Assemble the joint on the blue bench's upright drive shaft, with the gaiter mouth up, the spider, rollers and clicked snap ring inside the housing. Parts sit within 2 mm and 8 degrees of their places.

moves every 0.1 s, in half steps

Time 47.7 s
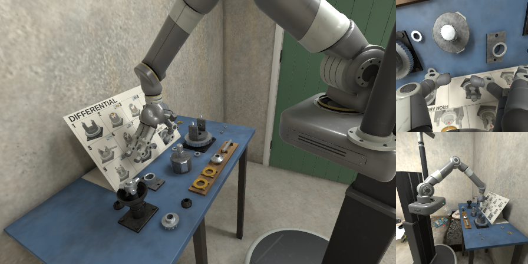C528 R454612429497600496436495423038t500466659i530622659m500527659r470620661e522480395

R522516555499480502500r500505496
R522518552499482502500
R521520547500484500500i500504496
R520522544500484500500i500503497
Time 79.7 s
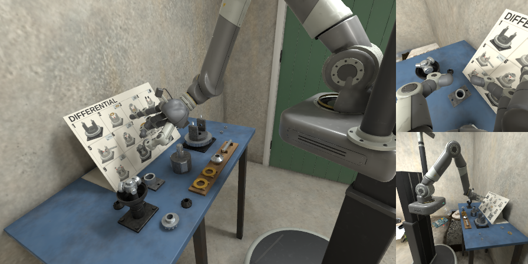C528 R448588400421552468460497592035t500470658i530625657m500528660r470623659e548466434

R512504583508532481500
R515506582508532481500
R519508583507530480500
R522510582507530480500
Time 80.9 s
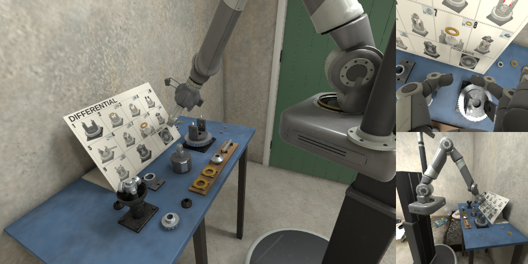C528 R467598455449584519528495596035t500470658i530625657m500528660r470623659e552458417

R535520572497532480500
R536522570496532482500
R533520568494530481500e505516555
R531520564491530481500e510520569
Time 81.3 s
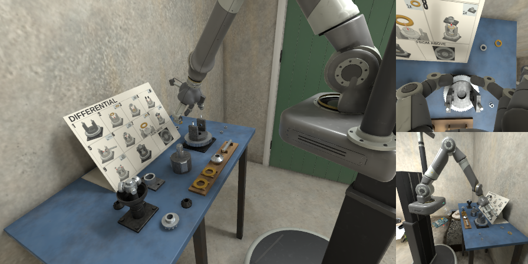C528 R475603471468591525550494587035t500470658i530625657m500528660r470623659e551460426

R531520564492530484500e505524565
R528522557490530483500e503528564
R525522555490530483500e504534567
R522522552489530485500e507538569
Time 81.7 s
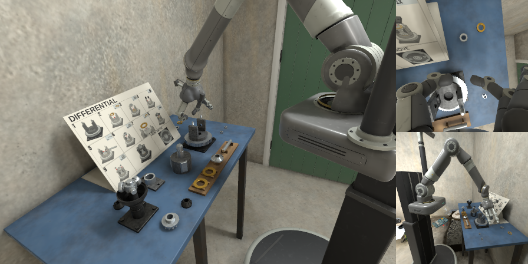C528 R481608483485596523568493573035t500470658i530625657m500528660r470623659e553467441

R518520550488530486500e507542569
R513520547487530488500e505548568
R507520545485530487500e505554568
R500520542485530487500e502562566
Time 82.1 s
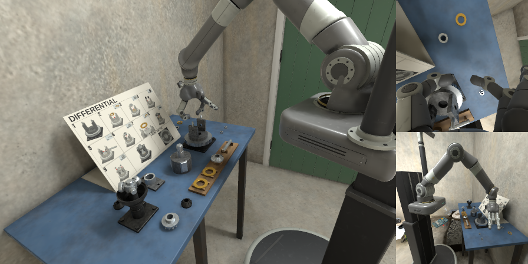C528 R484612494500599514583492556035t500470658i530625657m500528660r470623659e554477456

R493518537485530490500e500566562
R482518532484530491500e495574558
R472518529484530491500e492582553
R458518524484530491500e477594545
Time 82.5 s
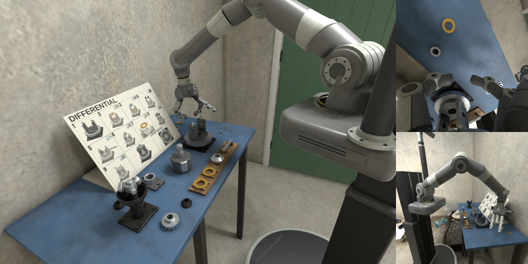C528 R479616500509600500593491536035t500470658i530625657m500528660r470623659e553494469

R446518520483528493500e467602533
R437522512483524496500e460606521
R433524508488522496500e453610508
R440528504492518497500e454600496
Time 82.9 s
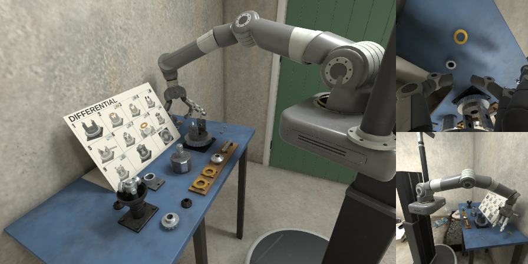C528 R465621503513598487598490518035t500470658i530625657m500528660r470623659e544518474

R456534500496512499500e463584493
R473526500497506500500
R489512502
hold
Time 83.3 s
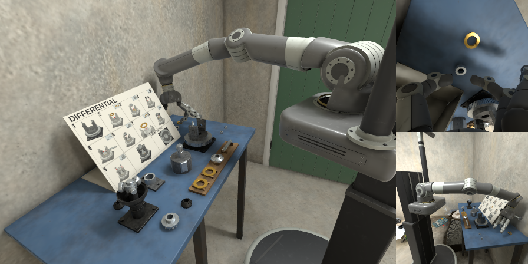C528 R461626502513598484598490514035t500470658i530625657m500528660r470623659e537531472

hold
hold
hold
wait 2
R500512500e505512503
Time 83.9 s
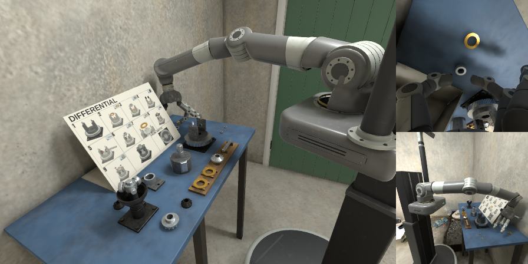C528 R461625503512598484598490515035t500470658i530625657m500528660r470623659e538531472

R501524498e505524506
R502528501e504528505
R500522500e502526504
R500518500e503518502
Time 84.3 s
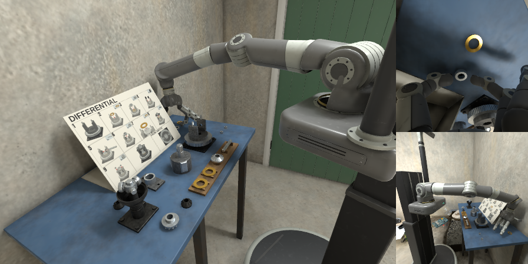C528 R461631503512598484598490514035t500470658i530625657m500528660r470623659e538537473

R500516500e502516501
hold
R501504498
Rt500500501
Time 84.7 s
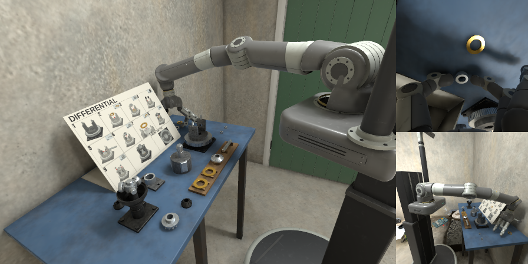C528 R461632503512598484598490515035t500470657i530625657m500528660r470623659e539539474

Rt500504501m500495500r500502498
Rt500510501
Rm500495500
Rt500503501m500495500
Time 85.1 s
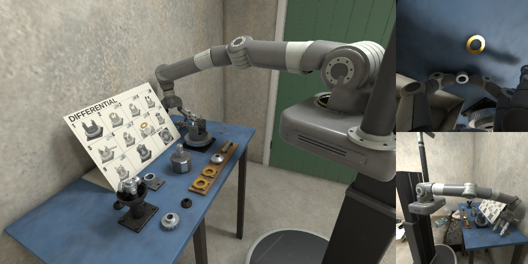C528 R461632503512598484598491515024t500477658i530625657m500524660r470622659e539538474

Rt500496500m500498499
Rt500497499i500498502m500495497r500501499
Rt500499499i500494505m500495497r500498501
Rt500502499i500493506m500495498r500497503
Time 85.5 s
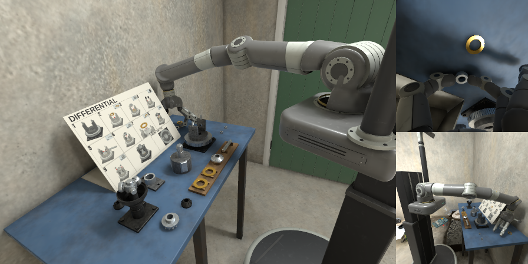C528 R461633503512598484598490515023t500475657i530622659m500521659r470619662e539538474

Ri500492506r500497502
Ri500493505
Ri500493505r500499501
R500500500i500495504r500495503
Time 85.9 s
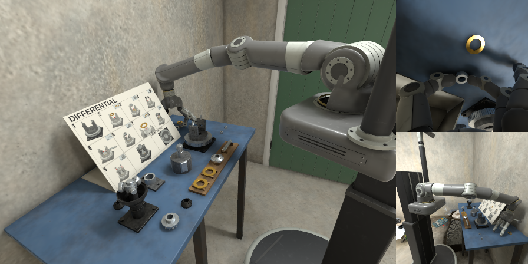C528 R461633503512598484598490515023t500475657i530613666m500521659r470617663e539538474

R500490500i500496503
R500480500i500497502m500496499r500497502
R506470499t500503499r500497502e513484509
R514464500502498501500i500497502m500496499r500496503
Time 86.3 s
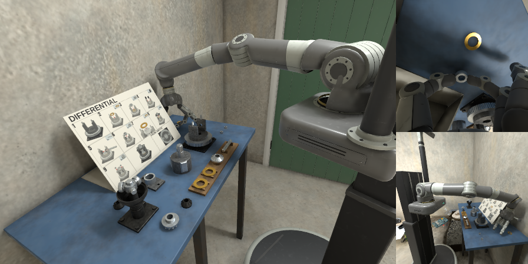C528 R461628502512598484598490515022t500476657i530610668m500520659r470612667e540536475

R533452499506498502500t500504499i500496503m500495499r500494504
R550440492509498501500t500505499i500494504m500493498r500494504
R562432485510496503500t500505498i500493504m500492497r500494503
R567432479512496504500t500506498i500494503m500491496r500494503
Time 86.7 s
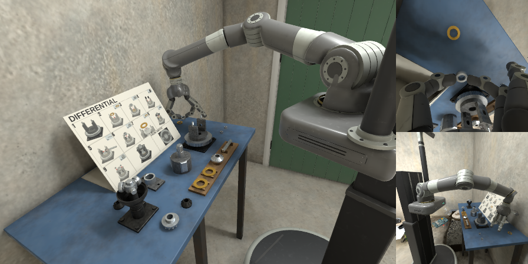C528 R473615500510599493598491516021t500476658i530603672m500520660r470604672e555519481

R569432468515494503500i500494503r500494503
R569432458518494503500i500494503r500493503e579404493
R563432447519492504500t500506497i500494503r500493503e571404480
R557434435522492504500e559400466
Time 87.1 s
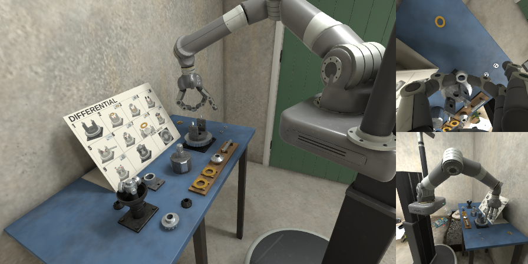C528 R487600491506599509598493520021t500476658i530597676m500520660r470596675e573497480

R545438424524492505500e542402451
R533444413525492506500e526406440
R522454405527490507500e507414431
R511460399527490507500e490424424
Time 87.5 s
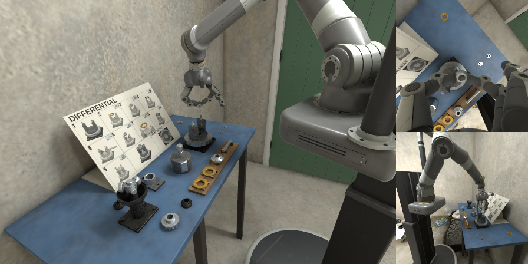C528 R494588471499596530596493526021t500476658i530595676m500520660r470595676e580476467

R499468396525492506500e474434423
R489474396524492507500e460446422
R483480397524492507500e449458424
R479484396524492507500e440470425
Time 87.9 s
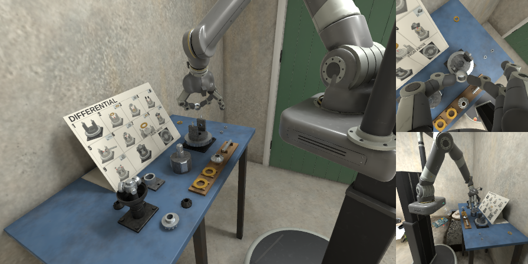C528 R491583448490587548595494530021t500476658i530595676m500520660r470595676e571463449

R475490401521492508500e437484433
R474494410519492508500e437494440
R473496417519494508500t500505498i500499500m500493498r500499501e432502444
R472498416519494508500t500503498i500501499m500496498r500501500e428512446
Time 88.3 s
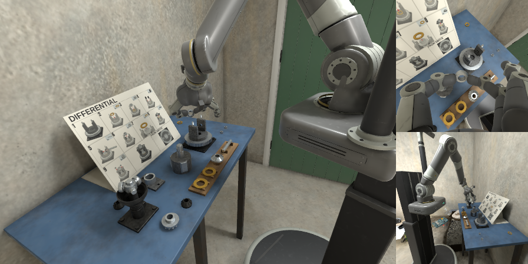C528 R485581428482578560594495534021t500476658i530595676m500520661r470595676e557461435

R470502415517494507500i500505498r500504498e428518443
R469504416517494507500i500507497r500507497e427522438
R468504418519494508500i500507497r500507497e427528433
R467506415519494508500e431532428
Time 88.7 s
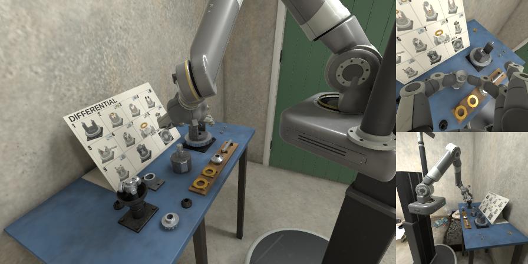C528 R478582410475568569592496538021t500476658i530602673m500521661r470602673e541466421

R467508412517494510500i500503498r500503498e433536422
R465510408517494510500e434542413
R462514406520494510500e438550404
R461518403520492510500e446556397
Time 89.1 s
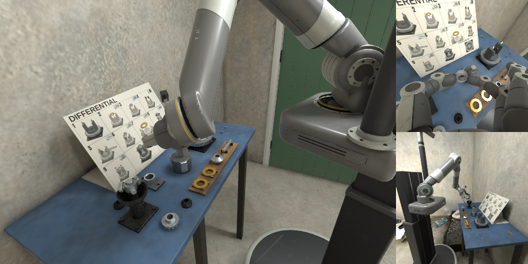C528 R469584389467555577591496541021t500476658i530604672m500521661r470604671e526476402

R462518402519492511500e455558394
R464520403521492512500m500495498e465562391
R465524404521492512500t500504498i500498501m500494497r500497502e472570389
R465530404520492514500i500495503m500493497r500495503e480576390
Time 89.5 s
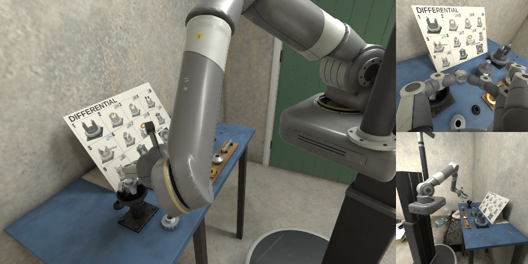C528 R461589367459539583589497545021t500476658i530603672m500521660r470603672e517490377

R469534406520492514500t500505498i500494503m500492497r500493504e490580390
R475540415521492512500t500506497i500494503m500491496r500494503e497586397
R479546433518492513500i500495502e500586414
R482548460515494510500r500497501e500576441
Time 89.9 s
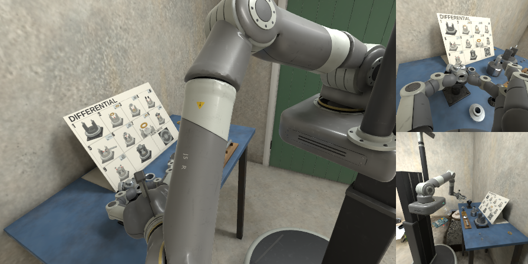C528 R455598350453522585587499549021t500476658i530596675m500521661r470597675e516509354

R484544491510494507500e493560473
R487536511r500498501
R493518513500498500500
hold
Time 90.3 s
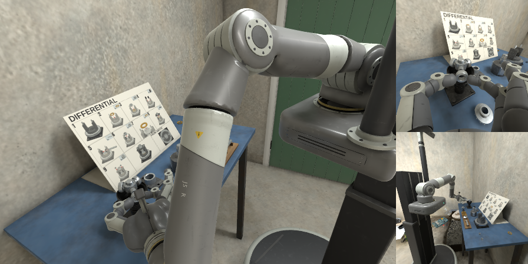C528 R452604351451518585586499550021t500476658i530595676m500521661r470595676e515518351

R502500501
hold
hold
hold
hold
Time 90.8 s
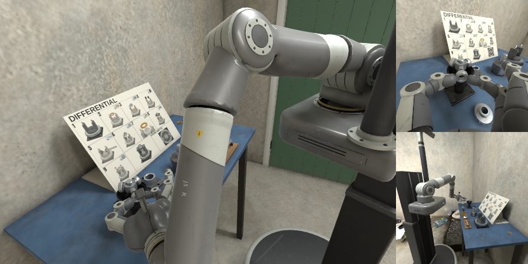C528 R453604351451518585586499550021t500476658i530595676m500521661r470594677e515518351

hold
hold
R494500508500502500500
R487502518498504499500
R487502518
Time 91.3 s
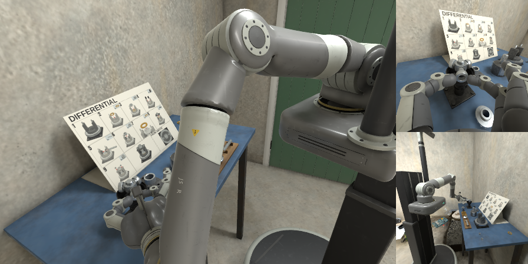C528 R451604353452519586587498549021t500476658i530595676m500521661r470594677e514518353

R491500513
R495498511
R495498511
R492500511
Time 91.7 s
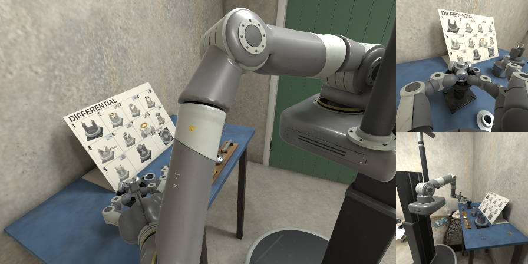C528 R449604356452519586587499549021t500476658i530595676m500521661r470594677e514518354

R493500510
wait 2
Rt500505498m500492497
Rt500502499m500497499
Rt500499500m500501500
Rt500498500m500502500
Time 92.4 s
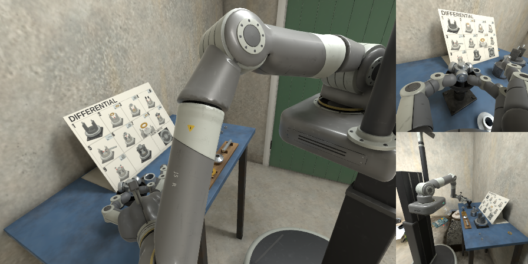C528 R449604356452519586587499549021t500476658i530595676m500521660r470594677e513518355

Rt500496500m500504500
Rt500495500m500505500
Rt500495500i500513493m500506500r500514493
Ri500520489m500504500r500519489
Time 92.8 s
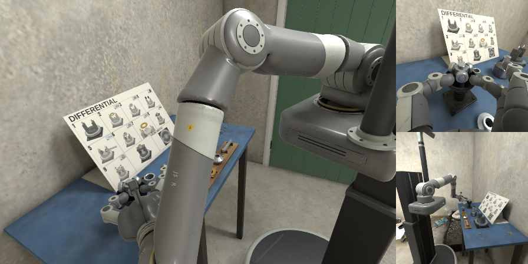C528 R448604357452519586587499549032t500472658i530601673m500526660r470601674e513518355

Ri500520488r500523486
Ri500517488r500515489
Ri500511491r500512491
Ri500508494
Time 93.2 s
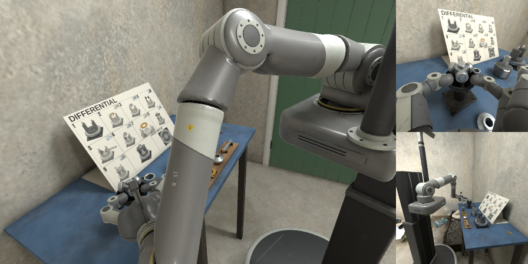C528 R448604357452519586587499549035t500470658i530621659m500528661r470619662e513518355

Rr500505496
Rr500505496
hold
R500498500
R502480497r500502498
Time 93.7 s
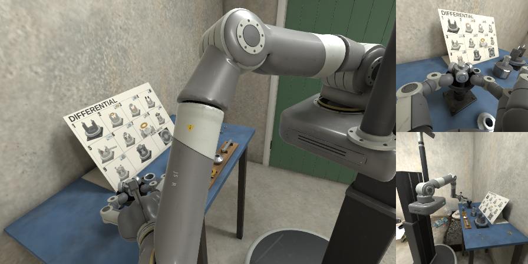C528 R448604357452519586587499549035t500470658i530624657m500528661r470623659e513517355

R506460495t500499500i500500499m500501499e505470506
R506454495498500499500e506466509
R503458500497502498500i500501499e505466513
R495458521493502495500m500501500
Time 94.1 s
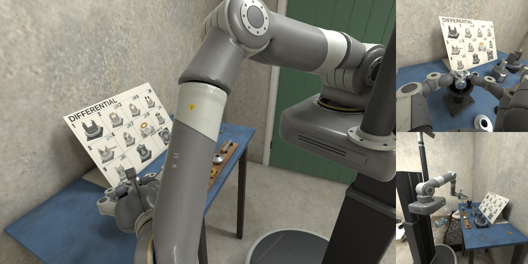C528 R449595356452520586587498549036t500469658i530624657m500528660r470623659e514510357

R489454546489504492500
R488454575486506492500
R488458592484506491500e499438600
R491464602484506491500e502444610
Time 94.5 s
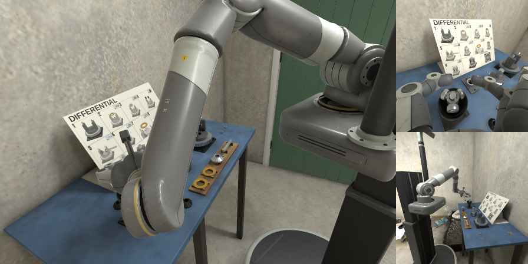C528 R447586371457532584589498546037t500469658i530625657m500529660r470623659e514497375

R496468605484506491500e512446607
R503474603484506491500e520450603
R509480605483506493500e525454599
R515488607483506493500e532456599
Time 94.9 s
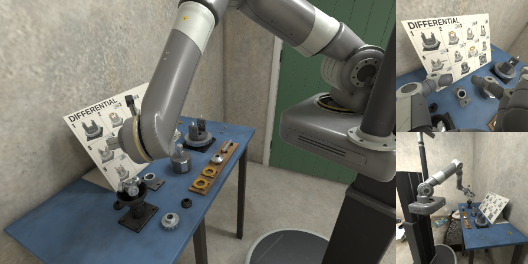C528 R447580394463545581590498543037t500469658i530625657m500529660r470623659e518485398

R520492606484506491500e537462596
R524496603484506491500e544466590
R528500601481506492500e549468589
R534504600481506492500e553472584
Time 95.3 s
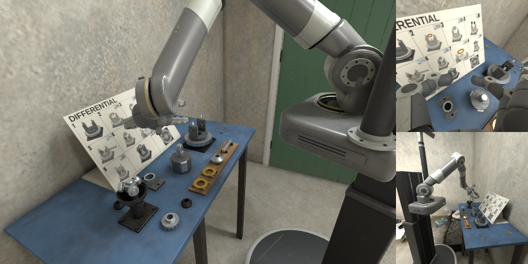C528 R453580417469557576592498539037t500469658i530625657m500529660r470623659e528477419

R538508601481506492500e556476580
R539514600481506492500e557482578
R542518596481506492500e560488575
R545520596481508492500e562492571
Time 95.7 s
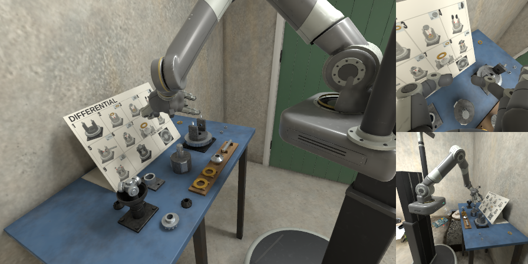C528 R462583439476569568593497536037t500469658i530625657m500529660r470623659e541473437

R546524594480508490500e560498570
R544528593479506492500e562504569
R544534593479506492500e562510569
R542536592479508492500e557518568
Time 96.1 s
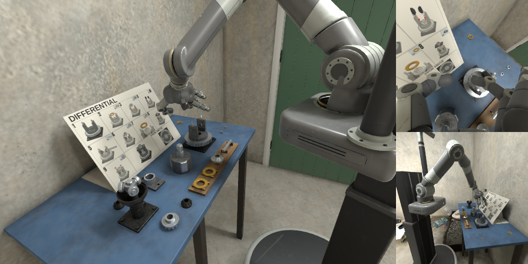C528 R472590460484581557595496531037t500469658i530625657m500529660r470623659e554474452

R540536592477508494500e555526567
R534540593476508493500e553536567
R528544594476508493500e544548566
R517546596476508493500e535560564
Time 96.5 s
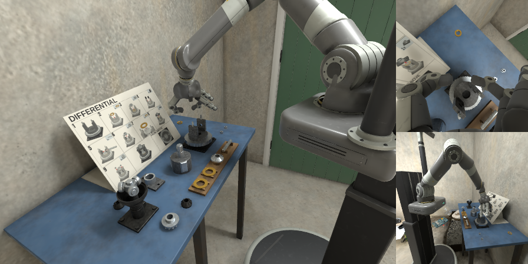C528 R480599480493590542596496526037t500469658i530625657m500529660r470623659e566482467

R506546598476508493500e525570562
R491548595475508494500e508580555
R478548593475508494500e489590546
R465542583479508495500e471592533
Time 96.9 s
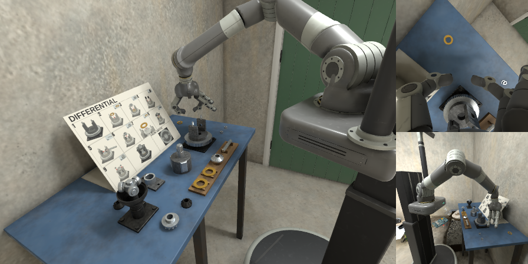C528 R478610501500597523598495521037t500469658i530625657m500529660r470623659e567500479

R456538575481506496500
R455536563482506497500
R456534552487506498500
R456534545488504499500
